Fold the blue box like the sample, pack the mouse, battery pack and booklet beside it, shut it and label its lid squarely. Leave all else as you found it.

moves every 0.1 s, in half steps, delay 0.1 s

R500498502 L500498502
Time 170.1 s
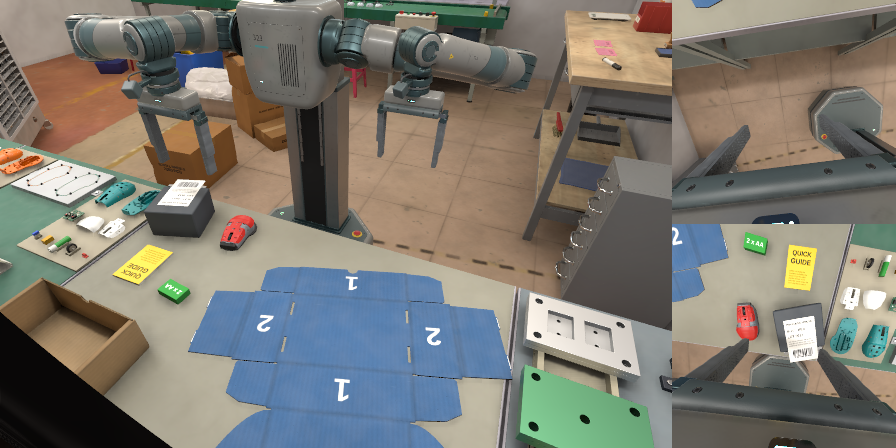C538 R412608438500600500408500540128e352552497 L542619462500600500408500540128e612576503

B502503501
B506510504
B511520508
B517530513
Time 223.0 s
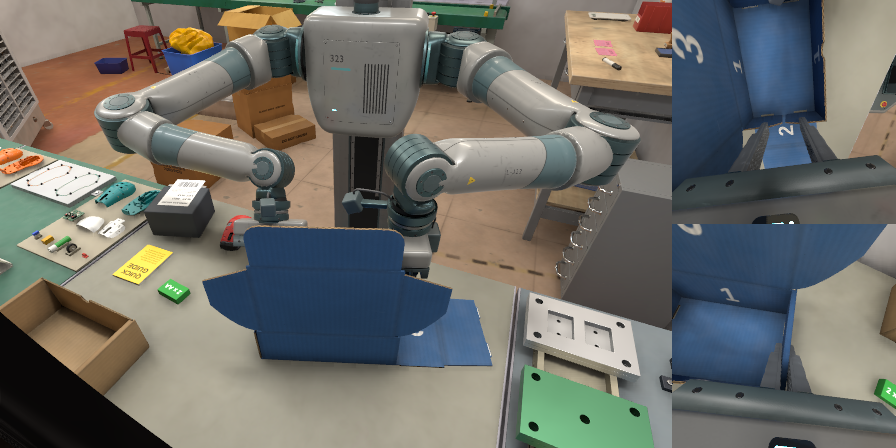C538 R467643361497584446400500504009e392579431 L525630356499600500502500600057e602573388

L500448512502496498460
L482442514502484498460
L460452510500470500460
L442482510500458498477
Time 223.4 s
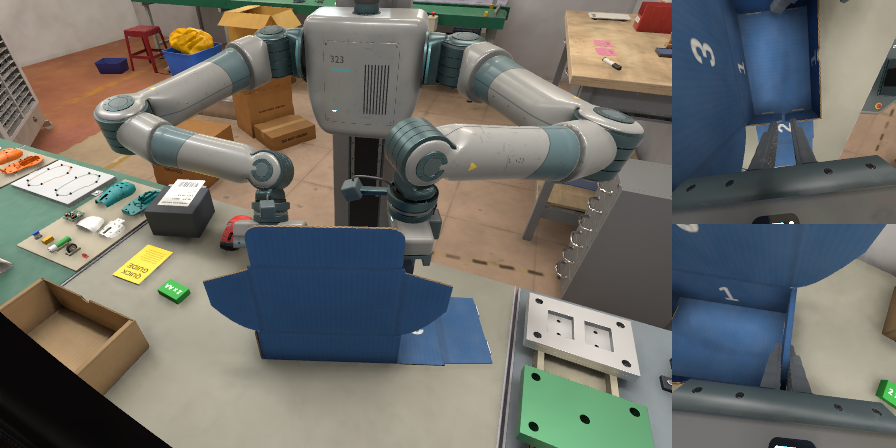C538 R467644361498584446400500504009e391579432 L523622357500600501495499600015e601569387

L434494507500452500500
L433498504500450500500
L434498507500452500500e439494489
L434500507500452500500e441492491
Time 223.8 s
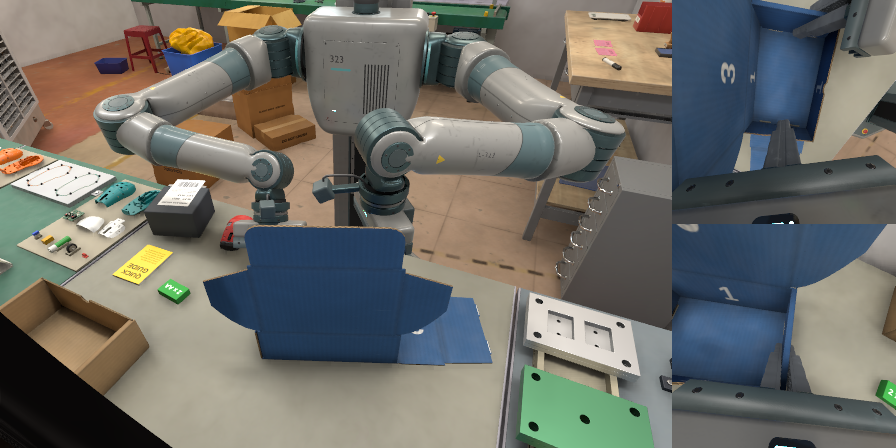C538 R467644361498584446400500504009e391579432 L512622358500600501468499595000e591569385

L434500507500452500500
L435500503500452500500
L435502501500452500500
L436502499500452500500
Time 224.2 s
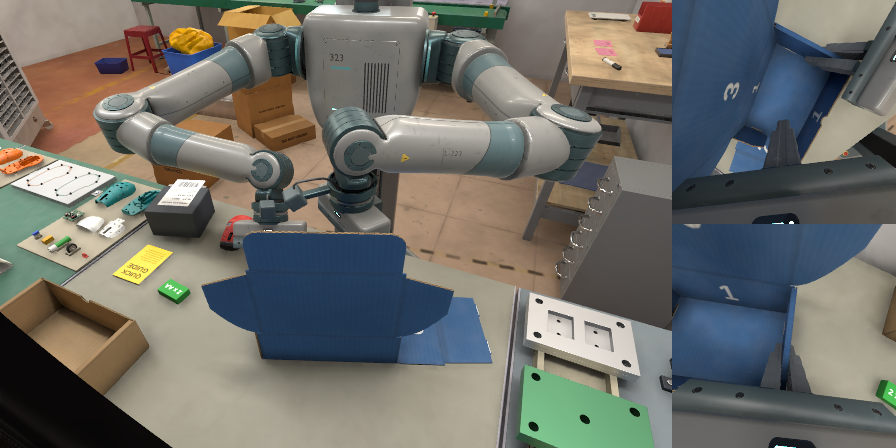C538 R467644361498584446400500503009e391579432 L501622359500600501444499583000e581568384

L436502497498452500500
L436502493498450500500
L437502491498450500500
L435502489500452500500
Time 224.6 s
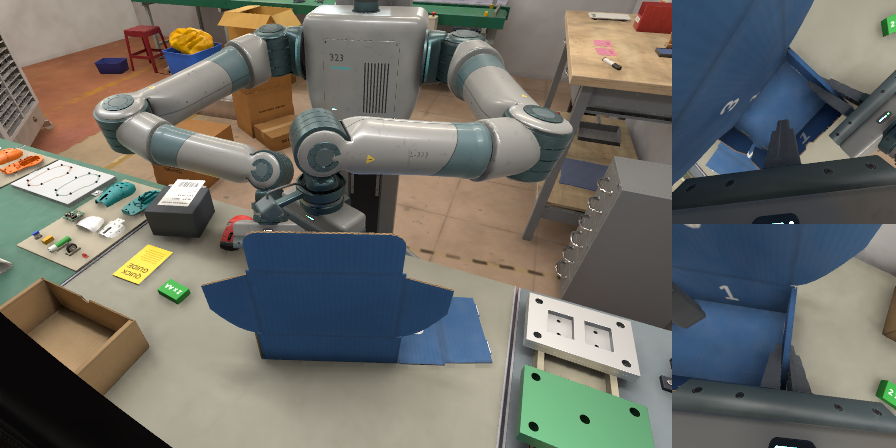C538 R467644361498584446400500503009e391579432 L492622359500600501425500566000e573568384

L435504489500452500500
L435504487500452500500
L437504487498452500500
L437506489498452500500
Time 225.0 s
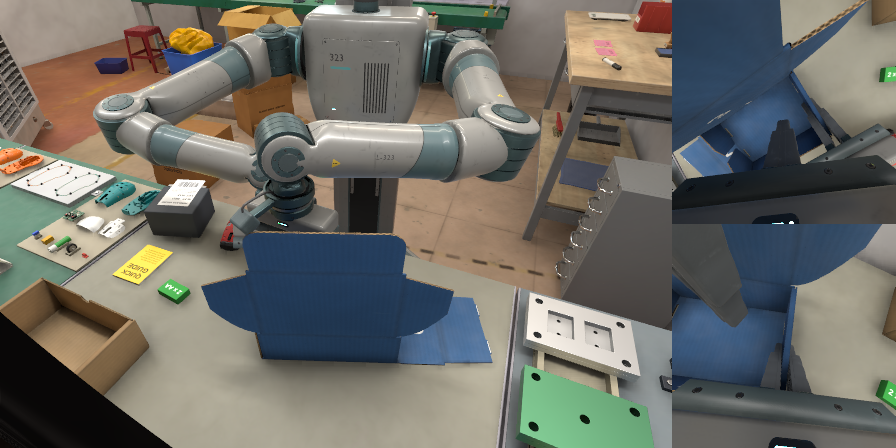C538 R467644361498584446400500503009e391579432 L481622357500600501410500543000e561568385

Re500518502 L437508491498452502500e433496513
L438512493498452502500
L443516492498454502500
L458520494500466500500
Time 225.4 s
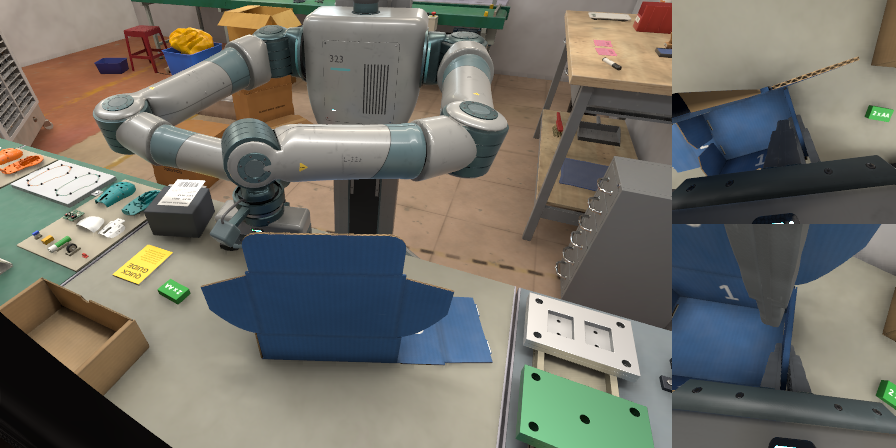C538 R467644361498584446400500503009e391579432 L471624355500600500401500517000e550567387

R500530502 L478526497
R500522502 L492532499
R500514502 L500534500
R500504502 L502534500
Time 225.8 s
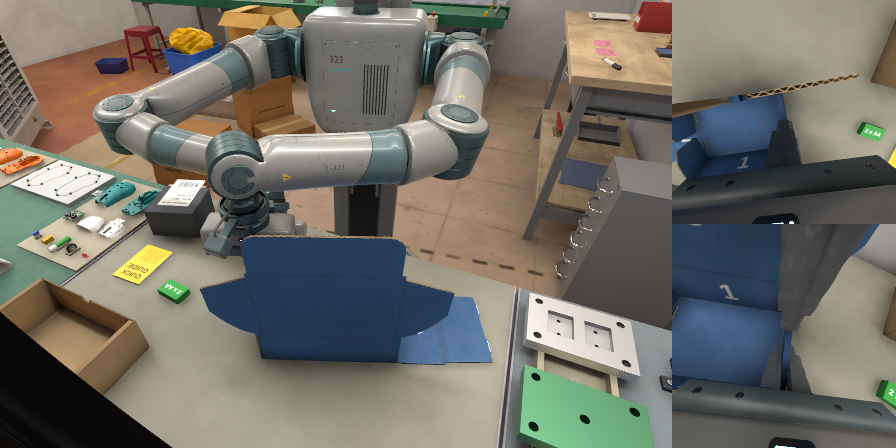C538 R467644361498584446400500503009e391579432 L467627355500600501400500505000e544569388

R500496502502498500509 L502540500
R500494502 L502542500
L502544500
hold
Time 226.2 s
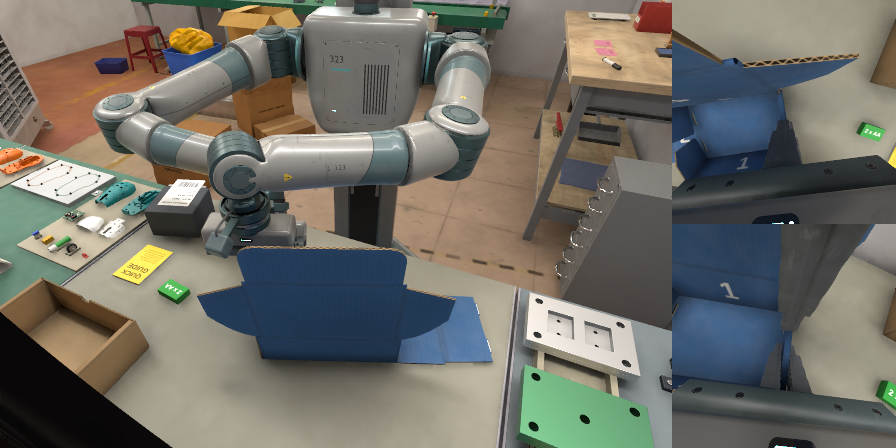C538 R467644361499584446400500503009e391579432 L467627355500600500400500505000e544569388

R500498500 L502544498
R500502500
R500504500
R500506500 L502544500
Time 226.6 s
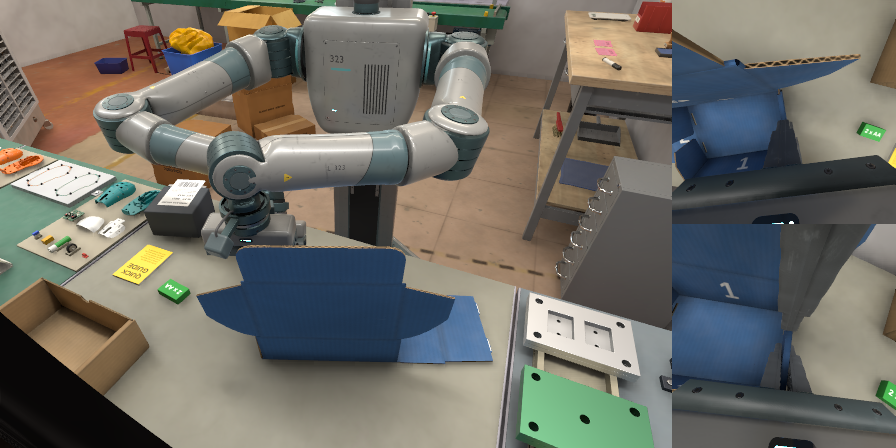C538 R467644361499584446400500503010e391579432 L467628355500600500400500505000e544569388

R500508500
hold
hold
hold
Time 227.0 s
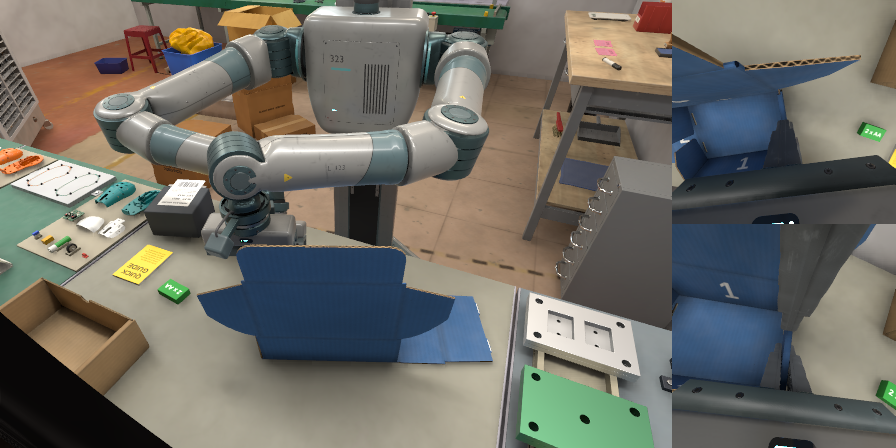C538 R467644361499584446400500503010e391579432 L467628355500600500400500505000e544569388

hold
hold
hold
hold
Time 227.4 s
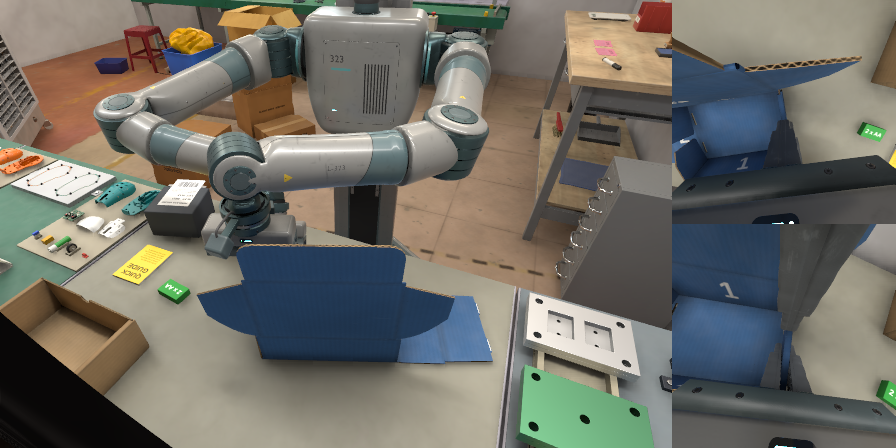C538 R467645361499584446400500503010e391579432 L467628355500600500400500505000e544570388

hold
hold
hold
hold
